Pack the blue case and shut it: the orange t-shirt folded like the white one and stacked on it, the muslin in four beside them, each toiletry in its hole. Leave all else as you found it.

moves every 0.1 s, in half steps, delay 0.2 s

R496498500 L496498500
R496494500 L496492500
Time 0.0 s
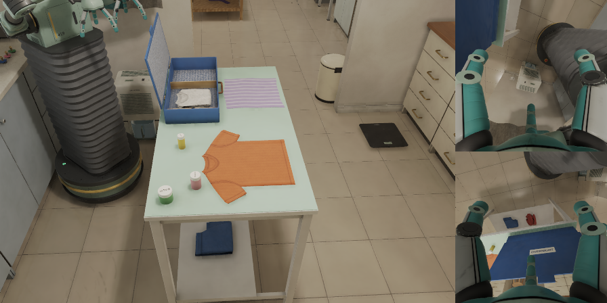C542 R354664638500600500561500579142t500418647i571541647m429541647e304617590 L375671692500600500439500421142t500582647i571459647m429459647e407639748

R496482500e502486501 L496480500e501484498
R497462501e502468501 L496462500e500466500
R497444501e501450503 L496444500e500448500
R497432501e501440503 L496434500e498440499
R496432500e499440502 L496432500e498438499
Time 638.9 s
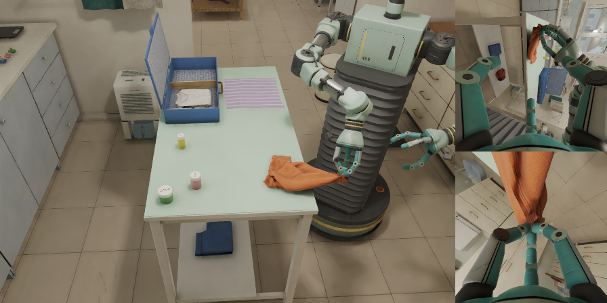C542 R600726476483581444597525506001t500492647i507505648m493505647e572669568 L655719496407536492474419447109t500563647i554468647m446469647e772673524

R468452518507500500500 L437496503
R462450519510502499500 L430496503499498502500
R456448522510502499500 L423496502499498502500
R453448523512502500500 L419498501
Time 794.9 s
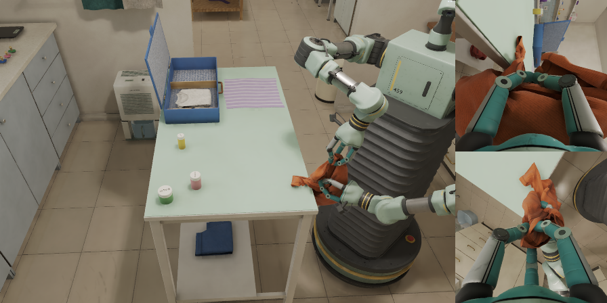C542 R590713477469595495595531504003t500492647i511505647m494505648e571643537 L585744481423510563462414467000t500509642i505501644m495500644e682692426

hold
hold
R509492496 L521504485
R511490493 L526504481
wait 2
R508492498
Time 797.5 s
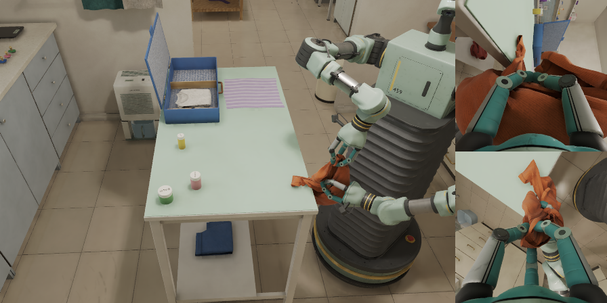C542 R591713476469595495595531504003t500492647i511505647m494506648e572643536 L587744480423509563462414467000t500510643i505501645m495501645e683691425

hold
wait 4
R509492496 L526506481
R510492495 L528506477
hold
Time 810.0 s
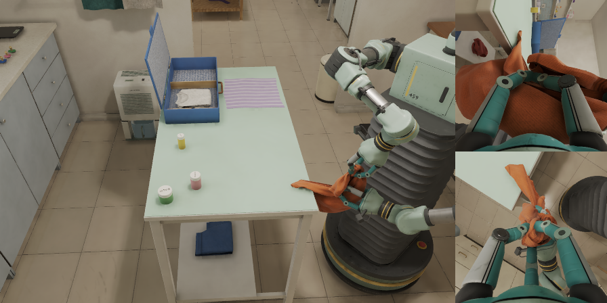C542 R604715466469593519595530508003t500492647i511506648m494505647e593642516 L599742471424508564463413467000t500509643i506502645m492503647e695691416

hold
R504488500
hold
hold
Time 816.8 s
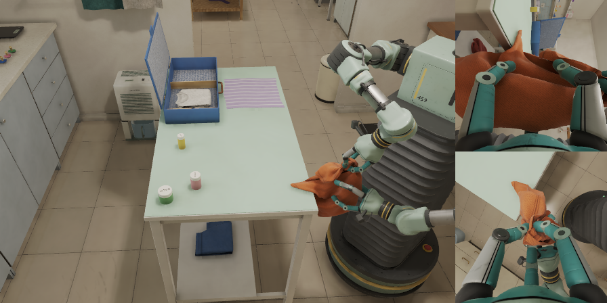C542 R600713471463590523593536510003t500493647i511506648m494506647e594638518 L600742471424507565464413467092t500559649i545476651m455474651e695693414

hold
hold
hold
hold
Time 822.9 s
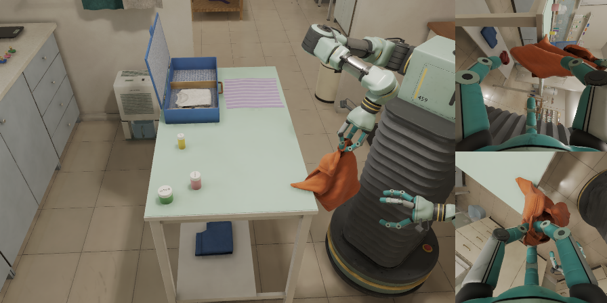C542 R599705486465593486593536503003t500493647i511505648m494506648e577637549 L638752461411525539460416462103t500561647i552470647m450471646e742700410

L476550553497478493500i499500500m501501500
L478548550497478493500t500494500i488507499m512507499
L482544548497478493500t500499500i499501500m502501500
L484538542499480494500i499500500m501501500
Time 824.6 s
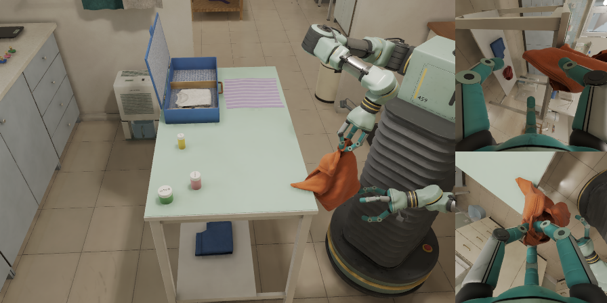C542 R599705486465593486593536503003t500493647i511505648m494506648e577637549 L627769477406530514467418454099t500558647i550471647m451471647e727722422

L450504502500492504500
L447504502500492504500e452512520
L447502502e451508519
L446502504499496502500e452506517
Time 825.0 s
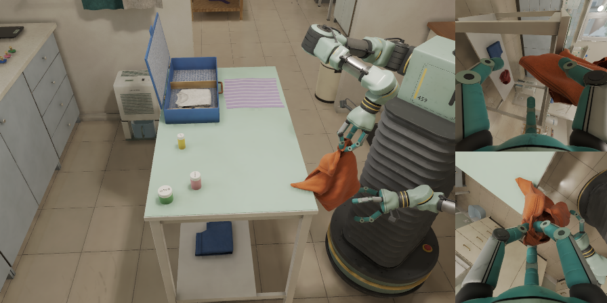C542 R599705486465593486593536503003t500493647i511505648m494506648e577637549 L619770477404528510471417452099t500558647i550471647m450471647e722725425

L447502505499496502500e455508519
L449502506501496503500e455510519
L454502506e458508518
L458502507500496500500
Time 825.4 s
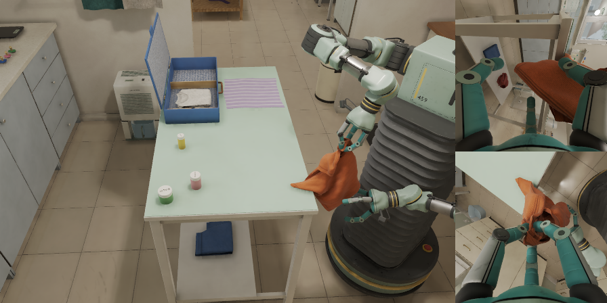C542 R599705486465593486593536503003t500493647i511505648m494506648e577637549 L610771477404526507473416452099t500558647i550471647m450471647e714727428

L462500507
L470500507500498500500
L481498504
L491498504
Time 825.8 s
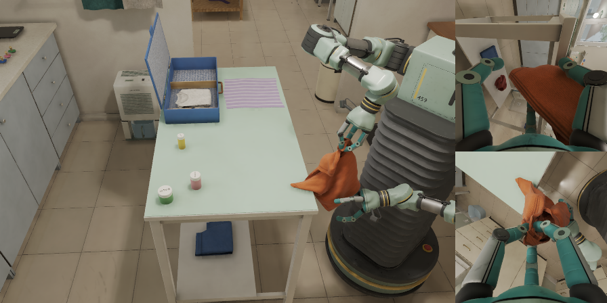C542 R599705486465593486593536503003t500493647i511505648m494506648e577637549 L603772478404526506475416451099t500558647i550471647m450471647e708728431

hold
hold
hold
hold
hold
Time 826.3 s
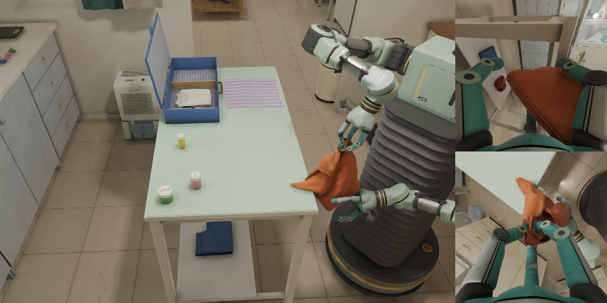C542 R599705486465593486593536503003t500493647i511505648m494506648e577637549 L601772478404526505475417451099t500558647i550471647m450471647e706728432

L503498499
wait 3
Lt500494500i497502500m503502500
L501498503t500493500i496503500m504502500
L501498506i496503500m504502500
Lt500498500i496502500m504502500
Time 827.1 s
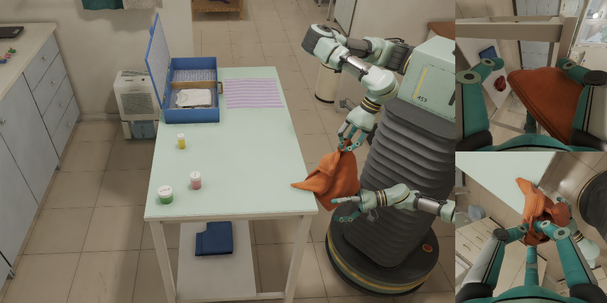C542 R599705486465593486593536503003t500493647i511505648m494506648e577637549 L601772478404526505475417451095t500555647i549472647m452472647e706728432

L501496506i496502500m504503500
L501496506t500496500i496502500m504503500
Li496502500m504503500
L502498504t500495500i496502500m504502500
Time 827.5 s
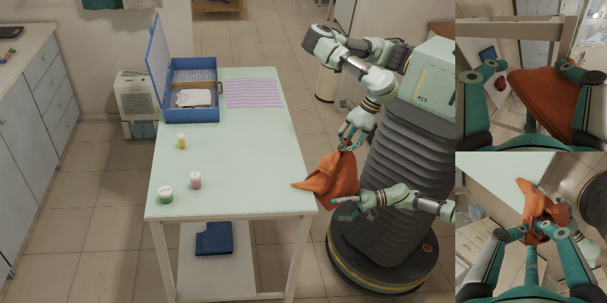C542 R599705486465593486593536503003t500493647i511505648m494506648e577637549 L601772479404526505475417451086t500551647i544475647m456475647e706729433

Lt500495500i496502500m504502500
Lt500495500i496503500m504502500
Lt500495500i496503500m505503500
Lt500495500i496503500
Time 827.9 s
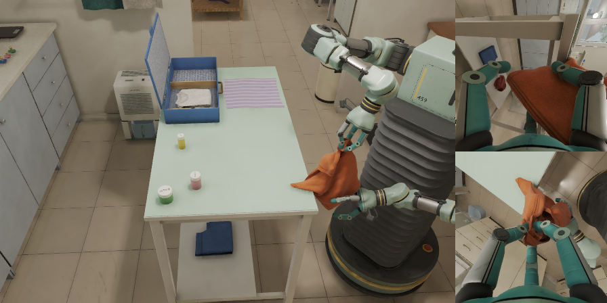C542 R599705486465593486593536503003t500493647i511505648m494506648e577637549 L601772479404526505475417451075t500545647i539477647m461477647e706729433

Lt500495500i495502500m505503500
Lt500495500i495502500m505503500
Lt500495500i495502500m505503500
Lt500495500i496503500m505503500
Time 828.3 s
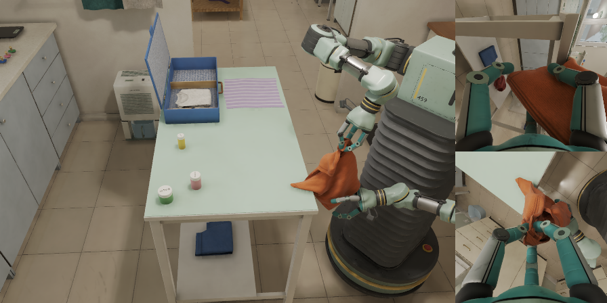C542 R599705486465593486593536503003t500493647i511505648m494506648e577637549 L601772479404526505475417451063t500539647i534480647m466480647e706729433

Lt500495500i496503500m505503500
Lt500495500i496503500m505503500
Lt500495500i495503500m505503500
Lt500495500i495502500m505503500
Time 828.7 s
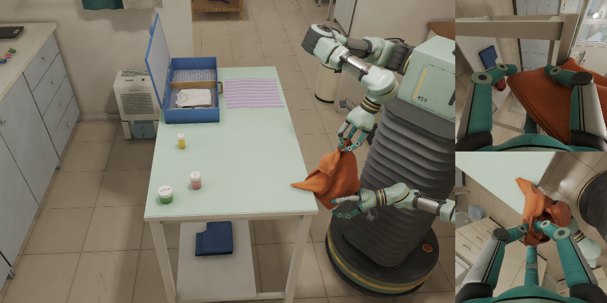C542 R599705486465593486593536503003t500493647i511505648m494506648e577637549 L601772479404526505475417451050t500532647i529483647m472484647e706729433

Lt500495500i495502500m505503500
Lt500495500i495503500m505503500
Lt500495500i496503500m505503500
Lt500495500i496503500m505503500
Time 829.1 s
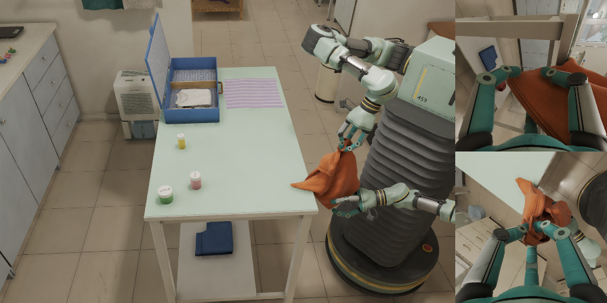C542 R599705486465593486593536503003t500493647i511505648m494506648e577637549 L601772479404526505475417451037t500526647i524486647m478487647e706729433

Lt500495500i495503500m505503500
Lt500495500i495503500m505503500
Lt500495500i495503500m505503500
Lt500495500i495503500m505503500
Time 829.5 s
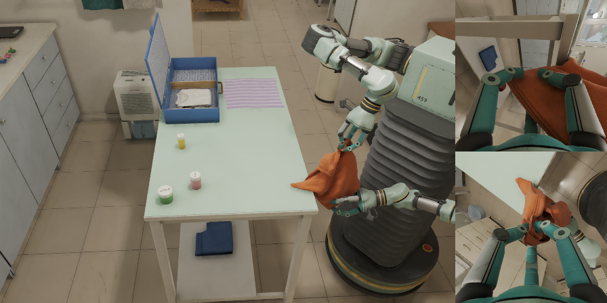C542 R599705486465593486593536503003t500493647i511505648m494506648e577637549 L601772479404526505475417451024t500520647i519489647m483490647e706729433

Lt500495500i495503500m506503500
Lt500495500i495503500m506503500
Lt500495500i495503500m506503499
Lt500495500i495503500m506504499
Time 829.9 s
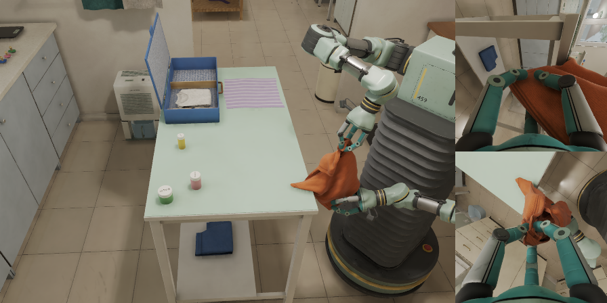C542 R599705486465593486593536503003t500493647i511505648m494506648e577637549 L601772479404526505475417451011t500513647i513493647m489494647e706729433

Lt500495500i495503500m506504500
Lt500494499i494503499m506504499
Lt500493499i493504499m503502498
Lt500497498i492504498
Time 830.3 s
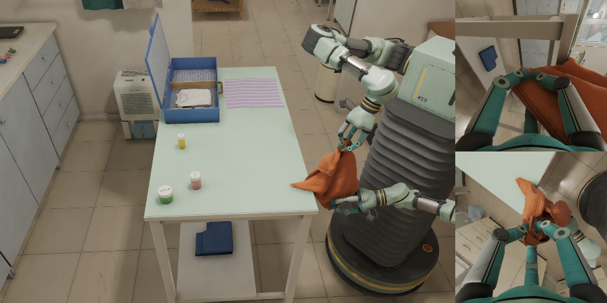C542 R599705486465593486593536503003t500493647i511505648m494506648e577637549 L601772479404526505475417451003t500510648i509495648m493495649e706729433

Lt500491496i489506494m512508493
Lt500480488i476513481m528517480
Lt500470479i465519466m539523465
Lt500467475i462521460m542525458
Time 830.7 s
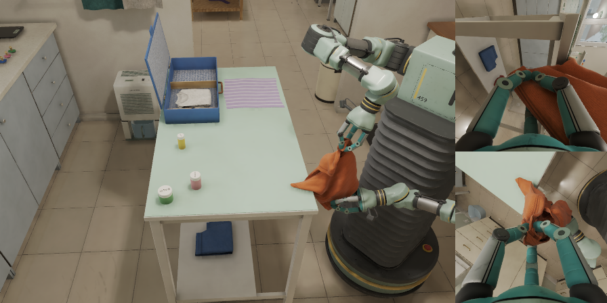C542 R599705486465593486593536503003t500493647i511505648m494506648e577637549 L601772479404526505475417451001t500508648i507497649m492495649e706729433

Li462520461
hold
Li463516464
Lm540526459
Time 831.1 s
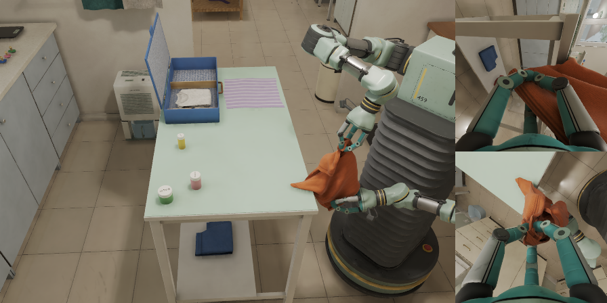C542 R599705486465593486593536503003t500493647i511505648m494506648e577637549 L601772479404526505475417451000t500507647i506502646m494494648e706729433

Lt500468476
hold
hold
hold
hold
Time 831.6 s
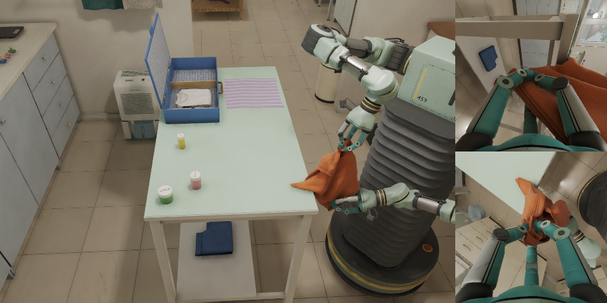C542 R599705486465593486593536503003t500493647i511505648m494506648e577637549 L601772479404526505475417451000t500507647i507502647m495494648e706729433

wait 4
R503500514498500499500 L506488501
R502502527 L511478502499500497500
R503506540498500496500 L516468501499502494500
R504508547 L518462502498504492500
R505512553499500494500 L519458500499504490500
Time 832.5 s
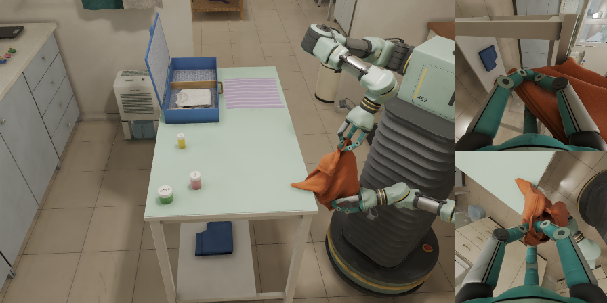C542 R599705488465593486593535503003t500493647i511505648m494506648e576638550 L602771479404526505475417451000t500507647i507502647m495494648e706728432

R505514557 L519456500499504490500
R504518561500498496500 L519452500499504490500
R503522563500498496500 L518448502499506490500
R502526565500500493500 L514444500500506488500
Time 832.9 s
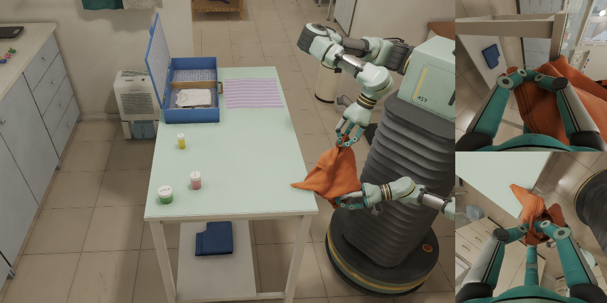C542 R599707496468593485594533502003t500493647i511505648m494506648e574640557 L605765479405531507470418452000t500507647i507502647m495494648e706723427

R502528565500500493500 L512442500499506487500
R502532565500500493500 L507442500499506487500
R503534563499500494500 L504440500499508487500e468428468
R500534557499500494500 L500440500499508487500
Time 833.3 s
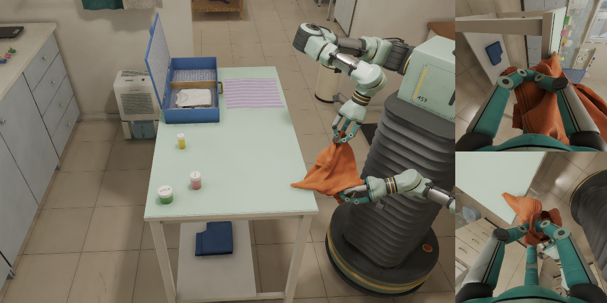C542 R599712506471594484595530503003t500493647i511505648m494506648e571644567 L607757479408537510463420453000t500507647i507502647m495494648e705716422

R499526539500500496500 L497440501499508487500
L499458502497506489500
L501474503
L502490501
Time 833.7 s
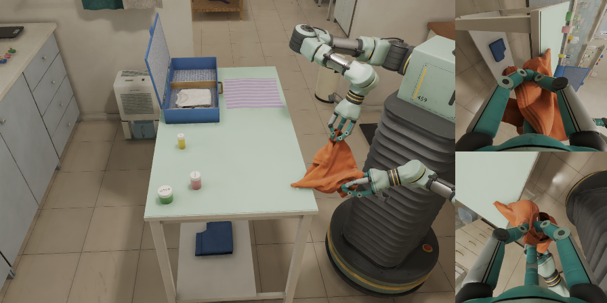C542 R599718515474595484596527503003t500493647i511505648m494506648e570649577 L607748479411543513456422456000t500507647i507502647m495494648e700705417

hold
hold
hold
hold
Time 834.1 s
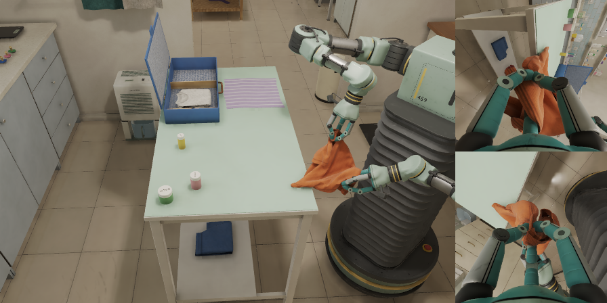C542 R599718516474595484596527503003t500493647i511505648m494506648e570650578 L607745479412546514453423457000t500507647i507502647m495494648e698700416

hold
R503496499
hold
hold
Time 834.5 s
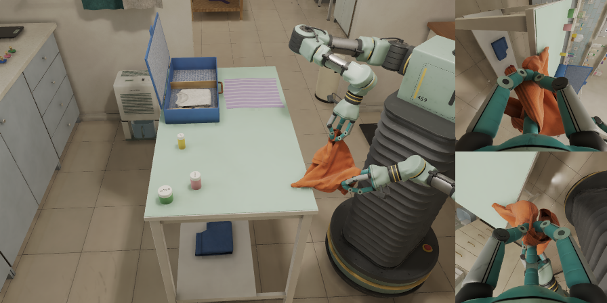C542 R599718516474595484596527503003t500493647i511505648m494506648e570650577 L607745479412546514453423457000t500507647i507502647m495494648e698700416

hold
hold
hold
R503498499t500526481i466481469m532479468
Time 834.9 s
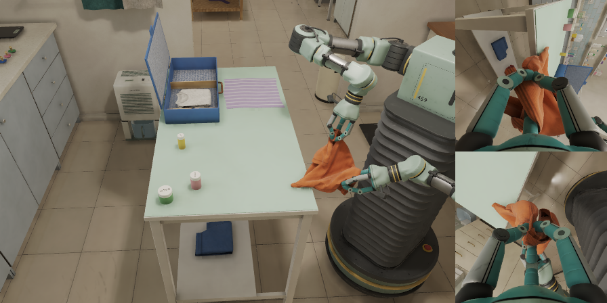C542 R599718516474595484596527503003t500493647i511505648m494506648e570649577 L607745479412546514453423457000t500507647i507502647m495494648e698700416

Rt500503494i487493488m510492488
Rt500478500i516510499m480509499
Rt500465501i526517500m470516500
Rt500465501i530519501m467519501
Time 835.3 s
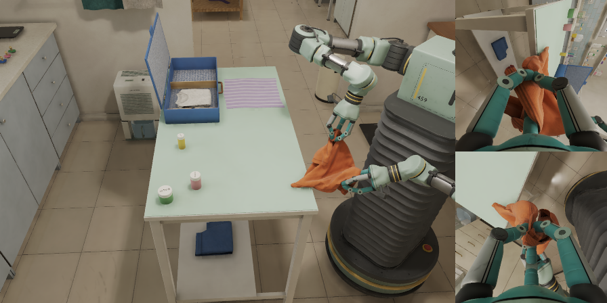C542 R599718515474595484596527503005t500490645i511505646m493505646e570649577 L607745479412546514453423457000t500507647i507502647m495494648e698700416

Rt500482500i518511500m481511500
Rt500496500i506503500m494504500
hold
hold
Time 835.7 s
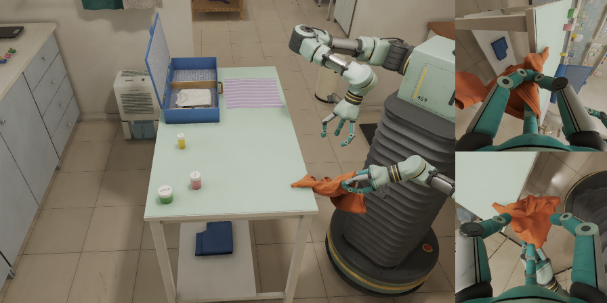C542 R599718515474595484596527503073t500455646i538522646m462522646e570650577 L607745479412546514453423457000t500507647i507502647m495494648e698700416

Rt500501500
hold
hold
hold
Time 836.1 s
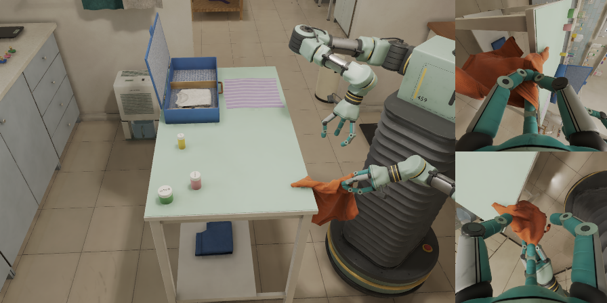C542 R599718515474595484596527503071t500457647i538522647m463522647e570650577 L607745479412546514453423457000t500507647i507502647m495494648e698700416

hold
hold
R502492501
R502492501499500502500
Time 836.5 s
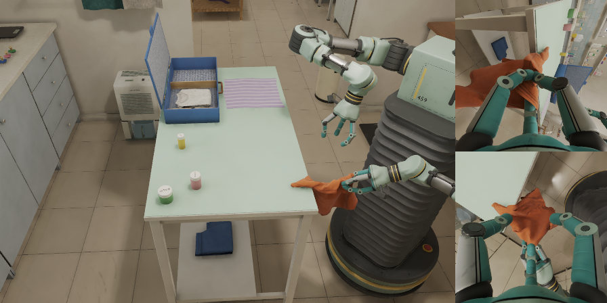C542 R599718515474595484596527503071t500457647i538522647m463522647e570650577 L607745479412546514453423457000t500507647i507502647m495494648e698700416

hold
hold
hold
hold
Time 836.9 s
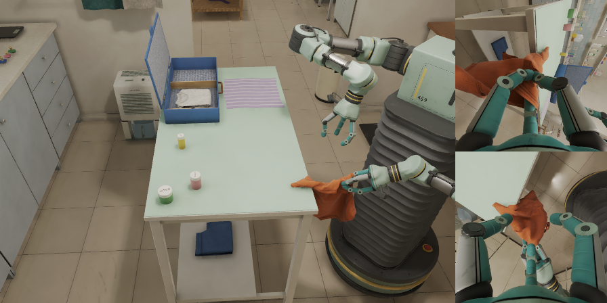C542 R599718516474595484596527503071t500457647i538522647m463522647e570649577 L607745479412546514453423457000t500507647i507502647m495494648e698700416

hold
hold
hold
hold
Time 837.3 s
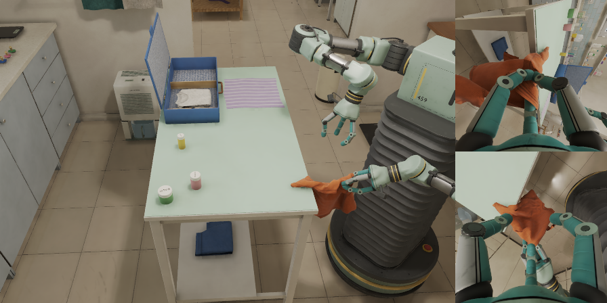C542 R599718516474595484596527503071t500457647i538522647m463522647e570649577 L607745479412546514453423457000t500507647i507502647m495494648e698700416

hold
hold
hold
hold
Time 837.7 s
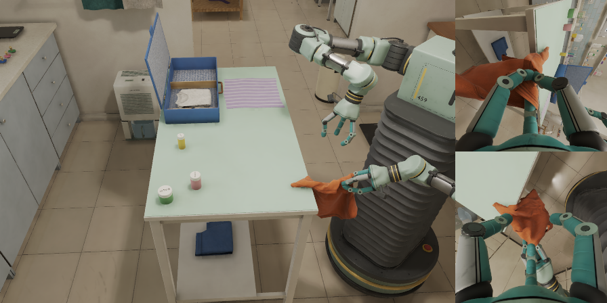C542 R599718516474595484596527503071t500457647i538522647m463522647e570649577 L607745479412546514453423457000t500507647i507502647m495494648e698700416

hold
hold
hold
hold
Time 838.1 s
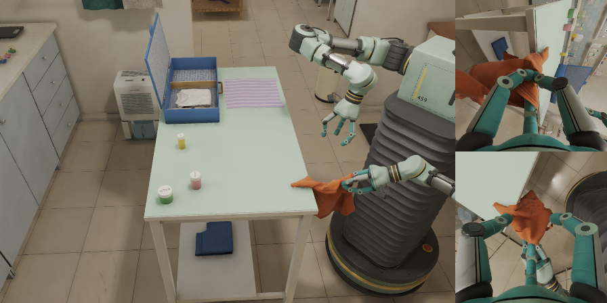C542 R599718516474595484596527503071t500457647i538522647m463522647e570649577 L607745479412546514453423457000t500507647i507502647m495494648e698700416

hold
hold
hold
hold
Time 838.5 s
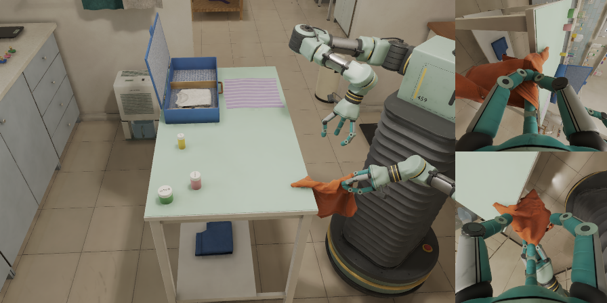C542 R599718516474595484596527503071t500457647i538522647m463522647e570649577 L607745479412546514453423457000t500507647i507502647m495494648e698700416

hold
hold
hold
hold
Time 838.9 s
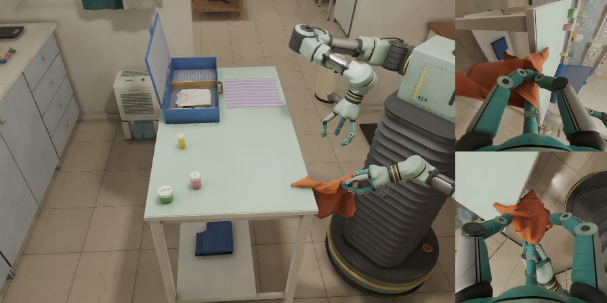C542 R599718516474595484596527503071t500457647i538522647m463522647e570649577 L607745479412546514453423457000t500507647i507502647m495494648e698700416

hold
hold
hold
hold
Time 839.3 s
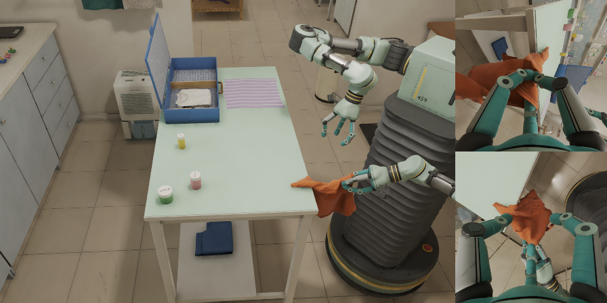C542 R599718516474595484596527503071t500457647i538522647m463522647e570649577 L607745479412546514453423457000t500507647i507502647m495494648e698700416

hold
hold
hold
hold
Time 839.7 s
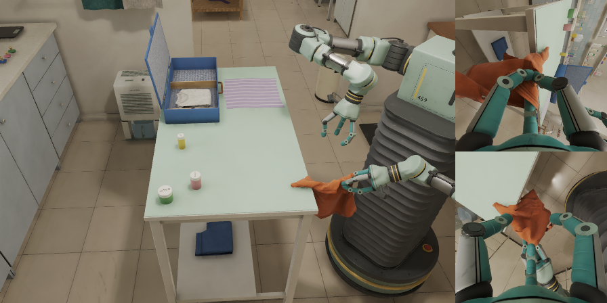C542 R599718516474595484596527503071t500457647i538522647m463522647e570649577 L607745479412546514453423457000t500507647i507502647m495494648e698700416

hold
hold
hold
hold
